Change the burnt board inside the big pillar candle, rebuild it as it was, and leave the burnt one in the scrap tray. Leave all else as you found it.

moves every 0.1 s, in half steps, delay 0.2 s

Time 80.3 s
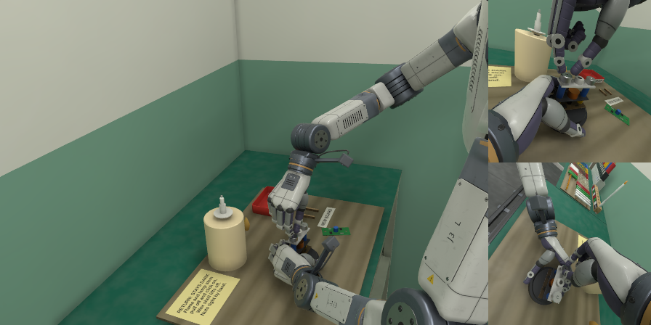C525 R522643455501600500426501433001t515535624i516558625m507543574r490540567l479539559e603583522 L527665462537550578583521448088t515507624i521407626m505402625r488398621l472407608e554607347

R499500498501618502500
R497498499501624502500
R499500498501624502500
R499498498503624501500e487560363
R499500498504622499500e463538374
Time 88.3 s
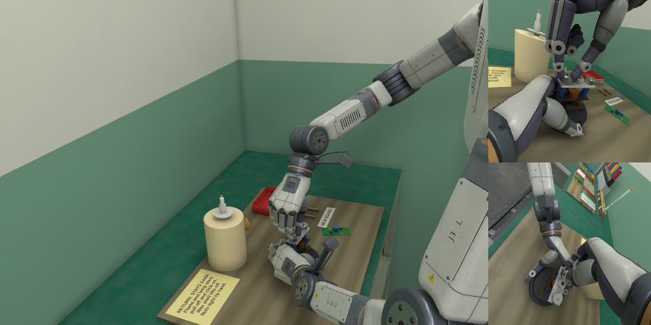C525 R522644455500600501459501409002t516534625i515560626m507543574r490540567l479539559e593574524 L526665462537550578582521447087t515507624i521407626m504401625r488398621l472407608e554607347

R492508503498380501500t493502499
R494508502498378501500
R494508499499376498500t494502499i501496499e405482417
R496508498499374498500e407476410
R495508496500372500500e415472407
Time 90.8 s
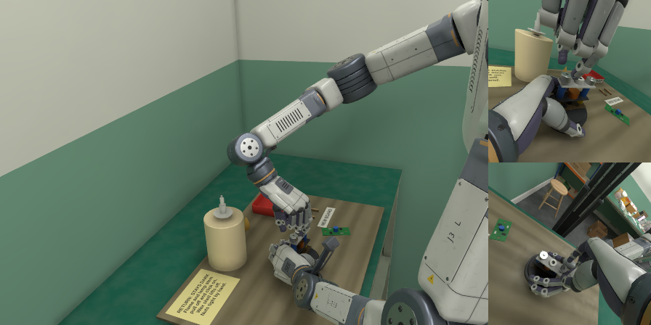C525 R521642455501600500579500439018t515524624i515570625m507543574r490540567l479539559e565567504 L527665462537550578583520447088t515508624i521407626m504402625r488398621l472407608e554607347

R501500502498614501500
R502502499498614501500e583510572
R500500500501612502500
R502498499498608501500
R502498496498602501500e579530529
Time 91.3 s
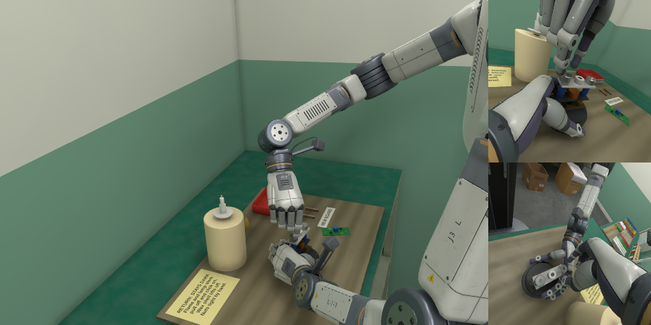C525 R521642456500600501495501400018t515524624i515570625m507543574r490540567l479539559e584570522 L527665462537550578583520447088t515508624i521407626m504402625r488398621l472407608e554607347

R504500495498598501500e591568500
R502500496499598503500e599598469
R500500500501602502500e590598451
R498502501501608502500
R497500499501610502500
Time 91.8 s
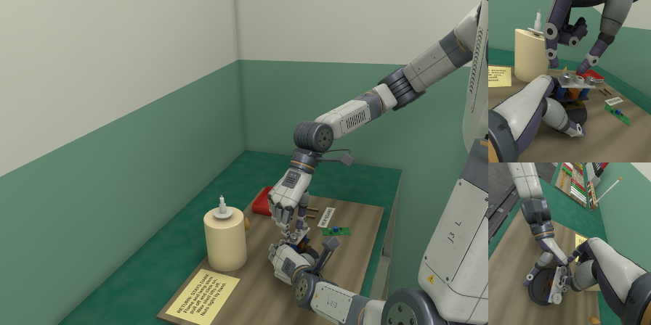C525 R522642455500600500422500438018t515524624i515570625m507543574r490540567l479539559e605585520 L527665462537550578583520447088t515508624i521407626m504402625r488398621l472407608e554607347

R499500498501614502500
R499500498503614501500
R499500498502616499500e503564376
R500502500502616499500e481546381
R500502500502616499500e464532383
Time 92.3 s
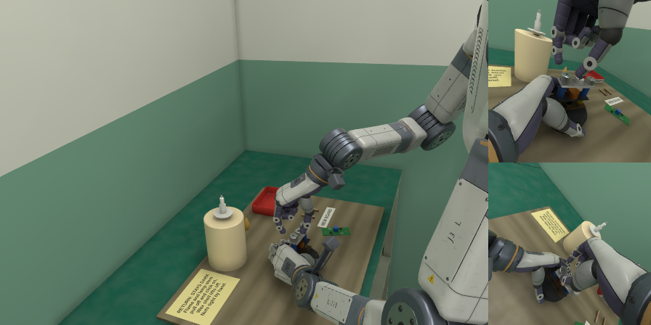C525 R521642455500600499404500527018t515524624i515570625m507543574r490540567l479539559e613604497 L527665462537550578583520447088t515508624i521407626m504401625r488398621l472407608e554607347

R501500497502616499500
R501500497502616499500
R501500494503592498500e454502401
R501500494503550498500
hold
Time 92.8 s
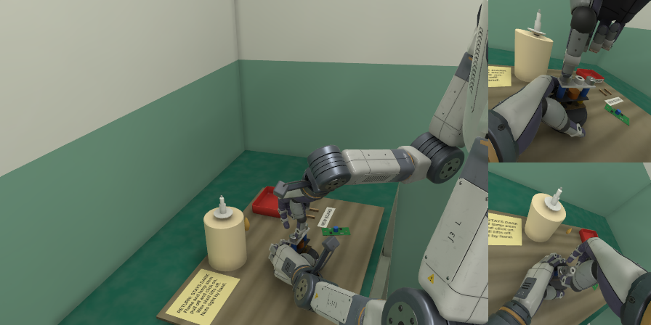C525 R521642455499600500465500594018t515524624i515570625m507543574r490540567l479539559e604609469 L527665462537550578583520448088t515508624i521407626m504401625r488398621l472407608e554607347

hold
hold
hold
hold
R500500500
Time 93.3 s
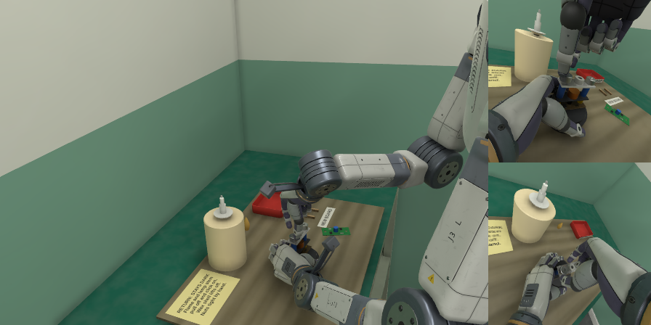C525 R521642455500600501472499596018t515524624i515570625m507543574r490540567l479539559e602608467 L527665462537550578583520448088t515508624i521407626m504401625r488398621l472407608e554607347

hold
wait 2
R501514502t500505500i500495500
R504526502
R504528502i500495500
R503518501t500504500i500494500
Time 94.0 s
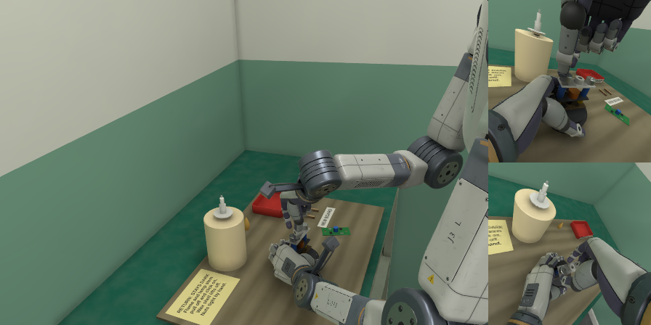C525 R521643455500600501471499596015t515526624i515568626m507543574r490540567l479539559e603609467 L527665462537550578583520448088t515508624i521407626m504401625r488398621l472407608e554607347

R500510500t500504500i500495500
Rt500504500i501494500
Rt500503499i500496499r500500499
R501500502t501508498i502491497m500500498r500500498l500500498
R501498502t501513496i502486495m500500497r500500497
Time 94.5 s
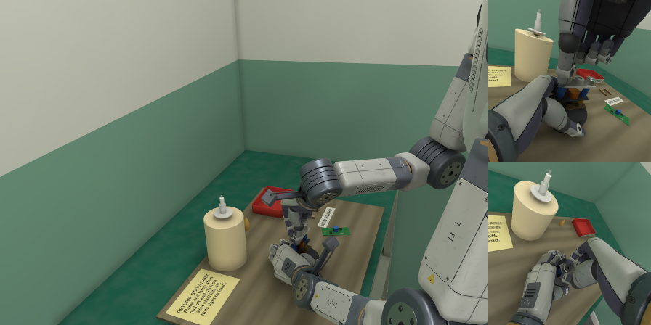C525 R522646456500600501471499596008t515530625i515563626m507543574r491540566l479539559e604609467 L527665462537550578583520448088t515508624i521407626m504401625r488398621l472407608e554607347

R500496500t501514496m500500497r500500497l501500497
Rt501515495i502486495m500500497r500500497
R499496498500492500500t501510497i502490497m500500497r500500497l501501498
R498496501500454500500t501512497i502488497m500500497r500500497l500500498
R498496501500410500500t501513497i502487496m500500497r500500497l500500498e538496597
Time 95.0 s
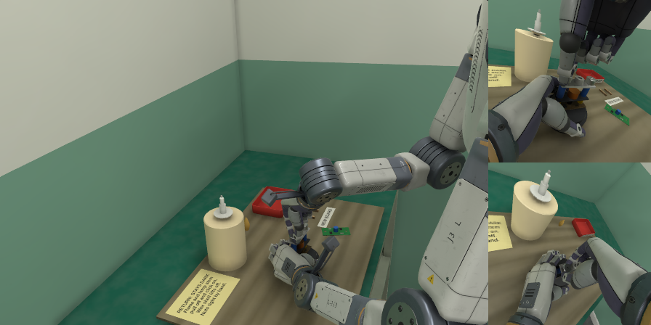C525 R522646456500600501470499595007t515531624i515561625m507544570r491540562l479539556e604609467 L527665462537550578583520448088t515508624i521407626m504401625r488398621l472407608e554607347

R500496500500384500500t501514496i502485495m500500497r499500497l500500498
R500498500500378500500m500500497l500501498
R502500499497376499500m500500497r500501498l500501498e526456638
R501498497497384499500m500500497r500501498l500501498
R500496500498424501500
